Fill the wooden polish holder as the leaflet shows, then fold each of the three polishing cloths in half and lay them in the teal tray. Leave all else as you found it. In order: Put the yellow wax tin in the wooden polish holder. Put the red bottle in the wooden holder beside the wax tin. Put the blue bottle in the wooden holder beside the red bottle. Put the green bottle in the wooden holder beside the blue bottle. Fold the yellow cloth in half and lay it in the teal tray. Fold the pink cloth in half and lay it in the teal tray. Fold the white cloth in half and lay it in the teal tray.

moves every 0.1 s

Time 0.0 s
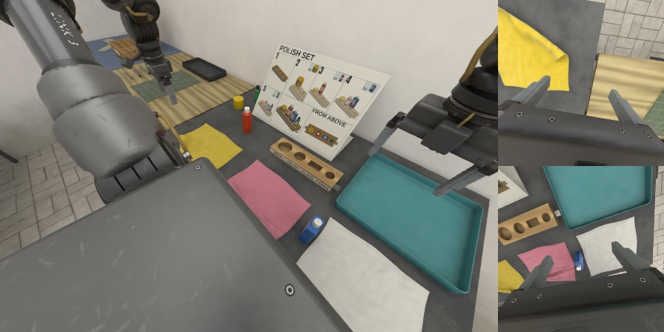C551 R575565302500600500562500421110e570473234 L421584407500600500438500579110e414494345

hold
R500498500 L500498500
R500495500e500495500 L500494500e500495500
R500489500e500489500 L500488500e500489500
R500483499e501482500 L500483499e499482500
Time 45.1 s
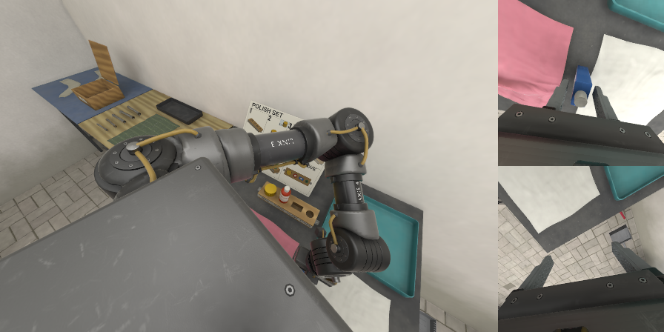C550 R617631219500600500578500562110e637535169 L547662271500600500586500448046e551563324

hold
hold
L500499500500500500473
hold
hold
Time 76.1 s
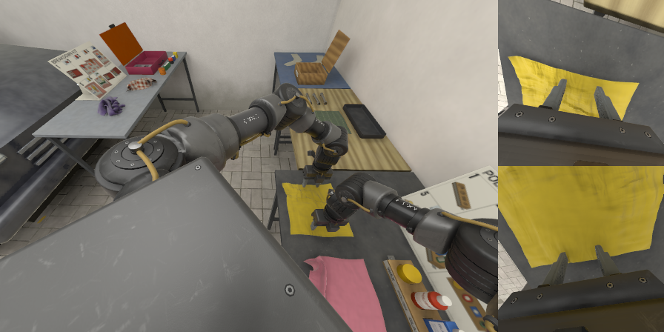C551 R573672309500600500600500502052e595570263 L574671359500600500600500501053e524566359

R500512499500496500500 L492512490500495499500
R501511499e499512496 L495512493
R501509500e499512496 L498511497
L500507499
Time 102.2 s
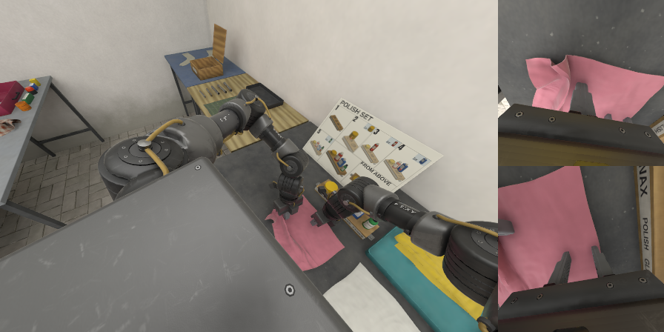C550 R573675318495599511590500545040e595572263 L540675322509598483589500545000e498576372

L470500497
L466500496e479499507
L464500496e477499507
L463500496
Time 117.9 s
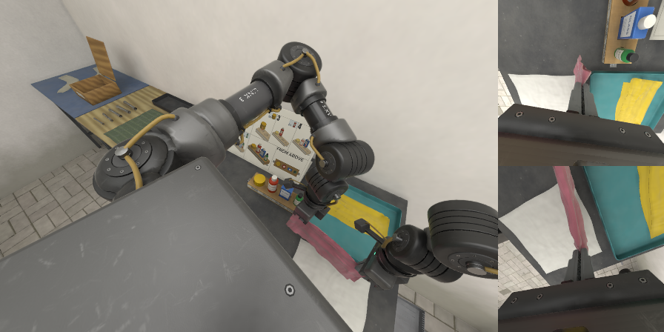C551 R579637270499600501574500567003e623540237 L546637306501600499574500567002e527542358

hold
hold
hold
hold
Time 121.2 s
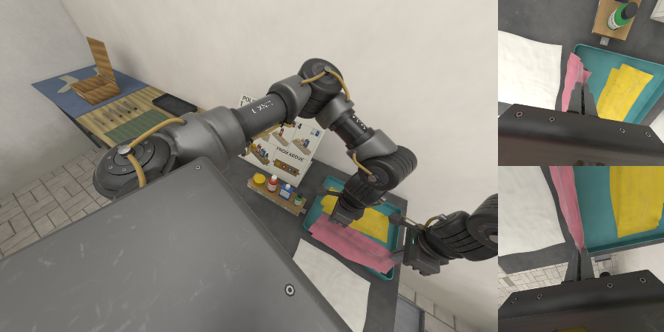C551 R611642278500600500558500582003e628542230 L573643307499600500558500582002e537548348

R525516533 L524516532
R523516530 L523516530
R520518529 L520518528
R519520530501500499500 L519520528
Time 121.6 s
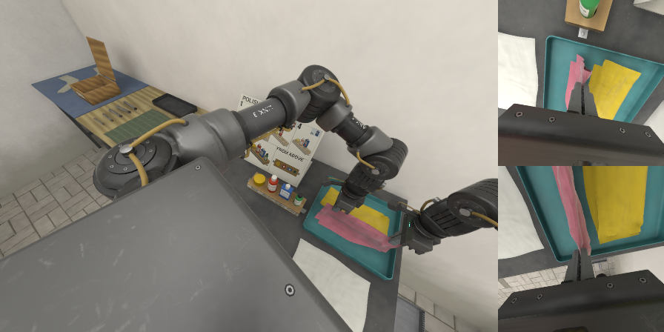C550 R621649291500600500558500582003e622549239 L583649320500600500558500582002e537551348

R518522528504500497500 L518522526
R518523525507500495500 L516522524
R518524523510500493500 L516523522
R516525522510500492500 L515523520
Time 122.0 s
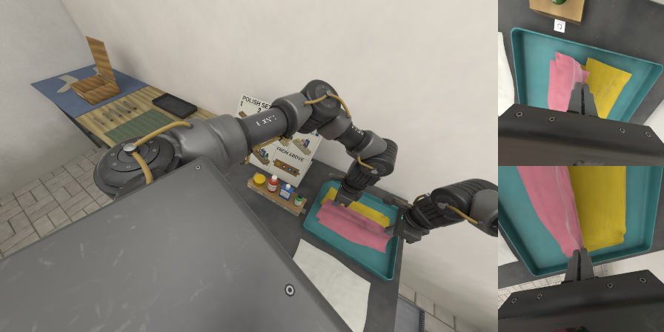C551 R629659303505600507557491581003e618558245 L590659331500600500558500582002e539558344

R515525522510500492500 L515524521
R515524522510500493500 L514523521
R512520519508500494500 L512519518
R509515513506500496500 L509513512
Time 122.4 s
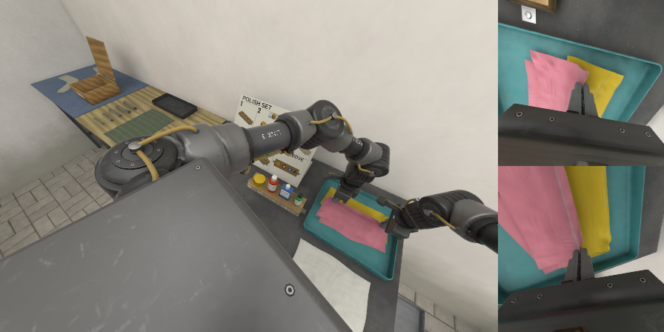C551 R635667310513597518556477580003e615567246 L595667338500600500558500582002e543567337

R505508507 L505507506
R502502502502500499500
hold
hold
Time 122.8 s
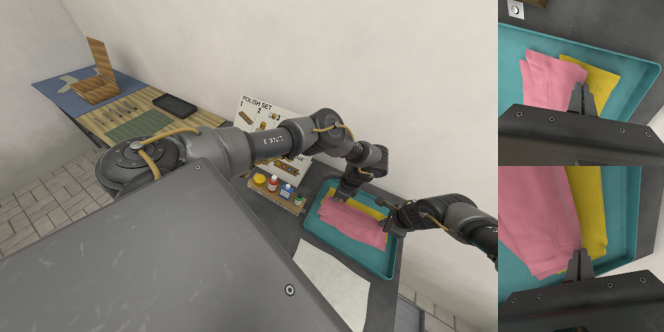C551 R636670313516596523555472579003e614569247 L597670341500600500558500582002e544569335

hold
hold
hold
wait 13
R500500500500500500521 L500500500500500500522
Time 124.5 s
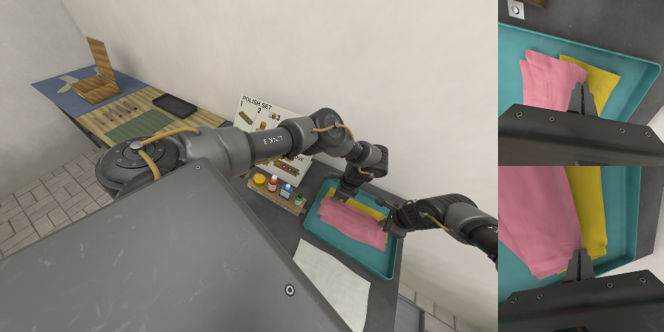C551 R636670313516596523555472579003e614569246 L597670341500600500558500582002e544569335

hold
hold
hold
hold
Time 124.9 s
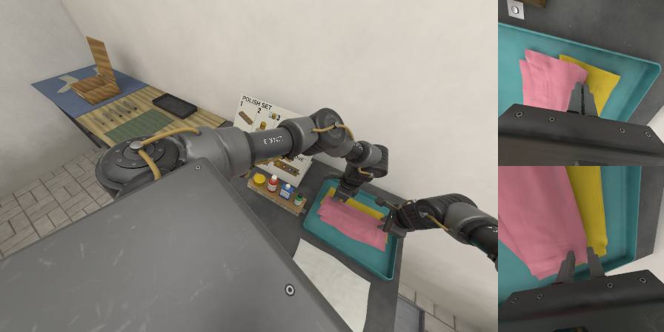C551 R636670313516596523555472579024e614569247 L597670341500600500558500582002e544569335

hold
hold
hold
hold
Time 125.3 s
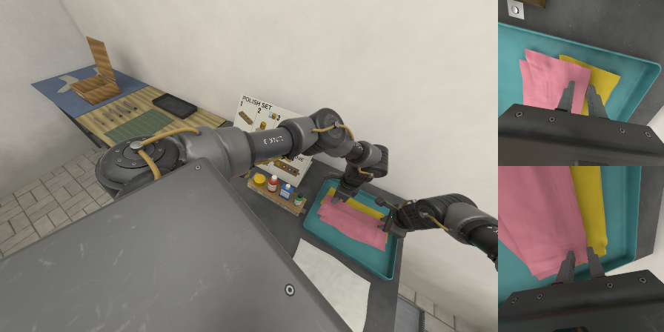C551 R636670313516596523555472579024e614569247 L597670341500600500558500582024e544569335

R504500505 L503500505
R509499513 L509499513
R510491517 L512491516
R510478516500500500504 L511479515500500500503
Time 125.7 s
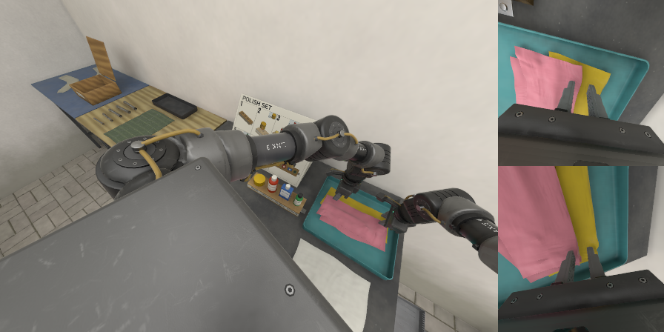C551 R639668318516596522556473579024e610571250 L600668345500600500558500582024e546571330

R503465504 L503466505
R493459491499500500509 L492459492500500500510
R481468474498500501500 L480468476
R471486461497500503507 L470485462500500500507
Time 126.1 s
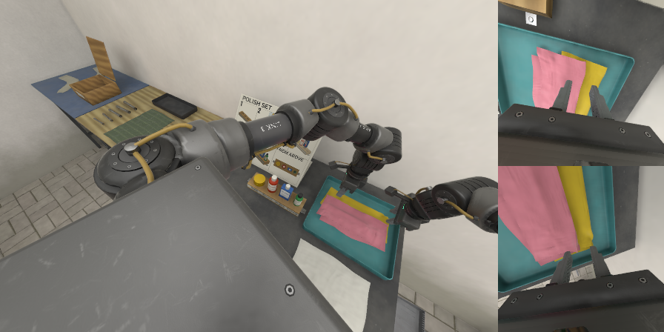C551 R636655313515597521556474579041e616559246 L597655341500600500558500582040e543559340

R464500452496500503500 L464500454
R463505449496500503507 L463503453500500500508
R463506449496499503500 L463505453
R463506450495500504505e515497475 L462505453499500501505e494506506
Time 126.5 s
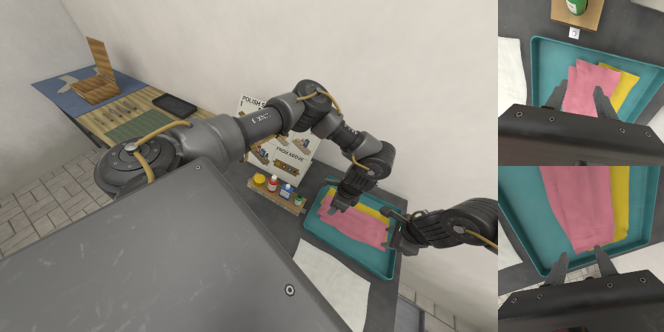C551 R622656293512598516556480580054e626556233 L582656322501600501558499582054e535559349

R463506450495500504500e512498479 L462505453e498506501
R463506449495500504500e510500480 L462505452
R463506449496500503500e509505480 L462505453
R463505450496500503500e507504484 L463505453
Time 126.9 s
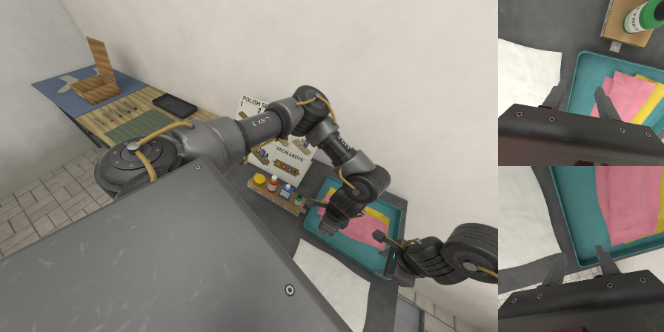C551 R607659273508599511557487581054e631556224 L567659303500600500558500582054e536562348

R463506449495500503500 L462505453
R463505450495500504500 L463505453e516506478
R463505451495500504500 L463505453e520503471
R464505451496500503500 L463505454e521505466
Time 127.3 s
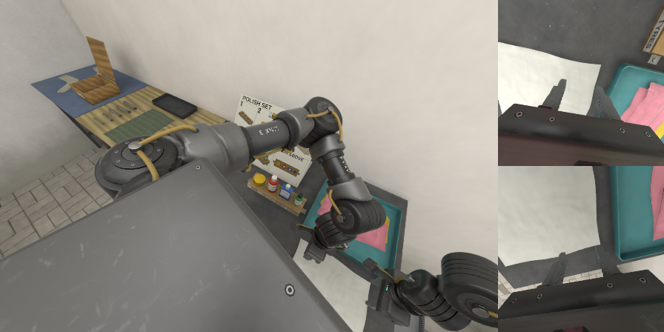C551 R593660254503600505557494582054e633559219 L553660285500600500558500582054e542565340

R466507453496500503500 L464507455
R468510457496500503500 L467509460
R477512470 L477512471
R487514483498500501500 L487514485
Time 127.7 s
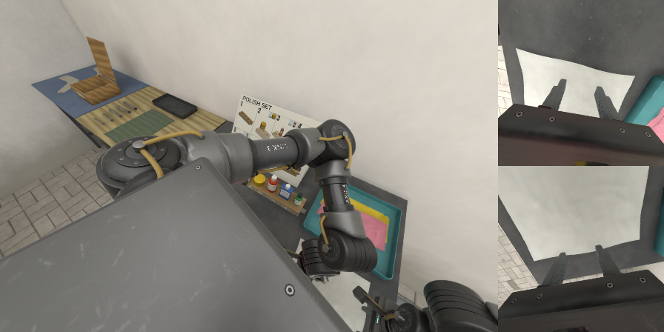C550 R582664239500600501558499582054e632566218 L541664271500600500558500582054e548572327

R496512495 L496512495500499500500
R499507499 L499507499
R500503500 L500502500
hold
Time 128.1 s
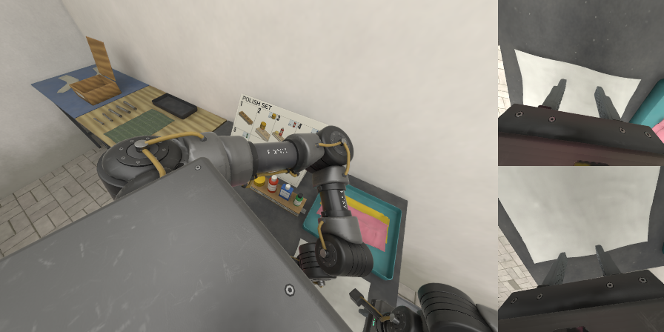C551 R581667238500600500558500582054e632569217 L540667270500600500557500582054e547575325

hold
L500500500
hold
hold
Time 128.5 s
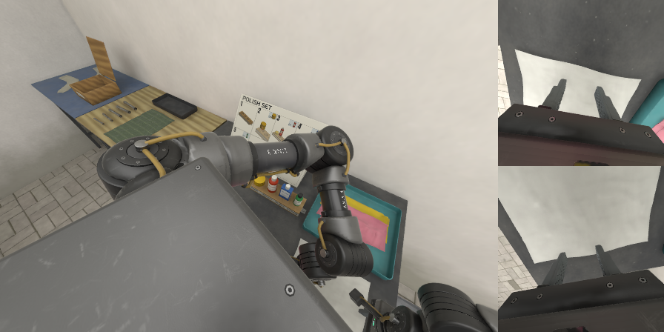C551 R581667238500600500558500582054e632569217 L541667270500600500557500582054e547575325

hold
R500505500500499500500 L499505500
R499511500 L499511500
R499516501500499500500 L499516500
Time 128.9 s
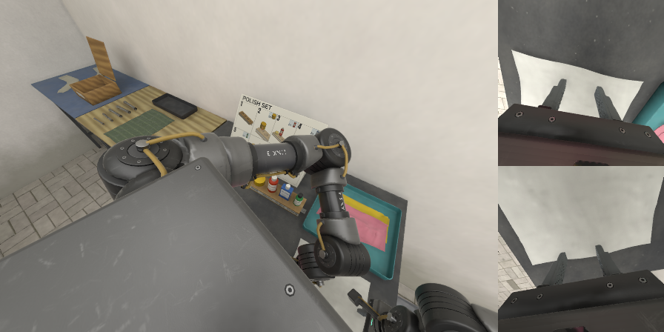C551 R581670238500600500557500582054e632571217 L540670270500600500557500582054e547577325

R500517501500499500500 L499517500
R500515501 L499516500
R500512500 L499512500
L500506500
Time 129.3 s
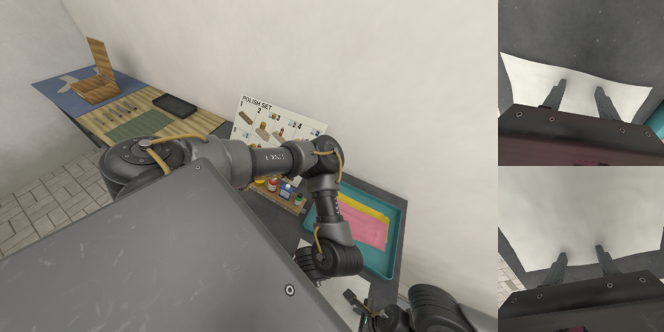C551 R581675238500600500556500583054e630576216 L540675270500600500557500582054e545582325

R500502500
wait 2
R499500500 L500501500
R499501500
R499502500 L500502500
R500503500 L500503500
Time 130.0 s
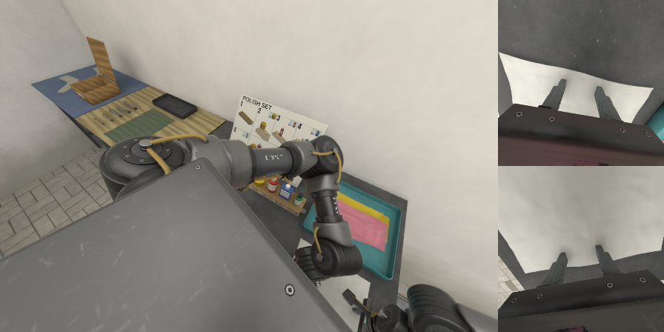C551 R581676238500600500556500583054e630577216 L540676270500600500557500582054e545582325

R500503500500500500492 L500503500500499500492
L500502500
hold
R500502500500500500492 L500502500499500500492
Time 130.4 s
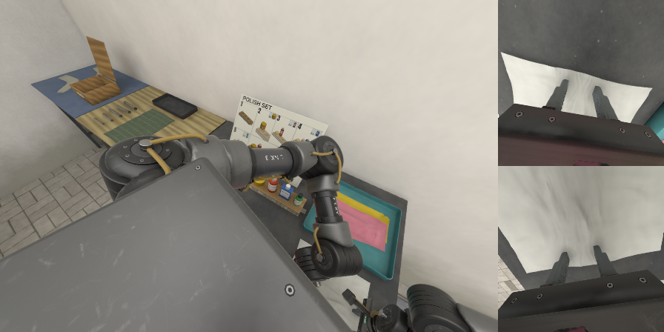C550 R581676238500600500556500583047e631577216 L540676270500600500557500582047e545582325

hold
R501502500500500500492 L500502500500500500492
hold
R500502500500500500492 L500502499500500500492
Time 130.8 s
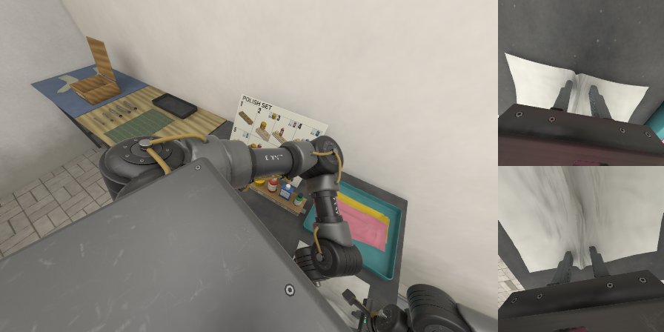C551 R581676238500600500556500583032e631577216 L540676270500600500557500582032e545582325

hold
R500502500500500500492 L500502500499500500492
hold
R501502500500500500492 L500502500500500500492
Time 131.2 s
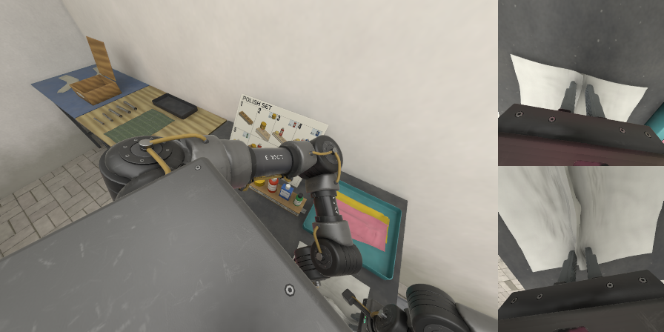C551 R581676238500600500556500583018e630577216 L540676270500600500557500582018e545582326

hold
R501502500500500500495 L500502500500500501495
hold
L501503502500500500497
